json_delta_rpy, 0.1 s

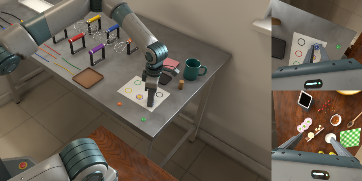R 658 65 961, 0 0 -100, 0 -100 0, 128. L 478 614 814, 0 0 -100, 41 -91 0, 25. Camera 869 -94 1644, -40 60 -69, 81 58 4

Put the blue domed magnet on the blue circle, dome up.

{"left": {"position": {"x": 0.6, "y": -1.2, "z": 7.8}}}
